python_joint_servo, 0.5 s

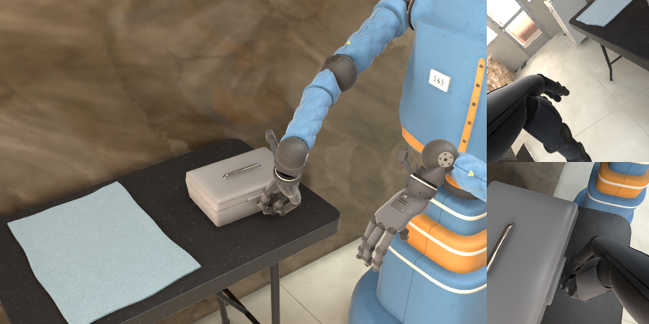R joints 76 -6 -78 27 56 -94 -126, 626 -145 38, 48 -46 -75, -82 7 -57, 0, tips 16 43 122, 24 54 125, 6 56 123, -13 40 62. L joints 35 25 -35 112 15 -90 40, 541 172 87, 0 0 -100, -100 0 0, 96, tips 17 13 122, 29 -106 123, 6 -107 125, -18 -107 121. Torso joints 316. Camera 1315 779 895, -48 -70 -54, -82 57 -1
right.servo_j([1.328, -0.109, -1.361, 0.478, 0.971, -1.636, -2.195])
right.gripper.move(0.000)
right.move_thumb(0.016, 0.043, 0.122)
right.move_index(0.024, 0.054, 0.125)
right.move_middle(0.006, 0.056, 0.123)
right.move_ring(-0.013, 0.040, 0.062)
left.servo_j([0.616, 0.440, -0.612, 1.952, 0.259, -1.564, 0.696])
left.gripper.move(0.096)
left.move_thumb(0.017, 0.013, 0.122)
left.move_index(0.029, -0.106, 0.123)
left.move_middle(0.006, -0.107, 0.125)
left.move_ring(-0.018, -0.107, 0.121)
torso.move(0.316)

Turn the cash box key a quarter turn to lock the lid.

right.servo_j([1.293, 0.029, -1.456, 0.833, 0.893, -1.581, -1.688])
right.move_thumb(0.023, 0.076, 0.103)
right.move_index(0.022, 0.031, 0.113)
right.move_middle(0.006, 0.041, 0.115)
right.move_ring(-0.013, 0.041, 0.057)
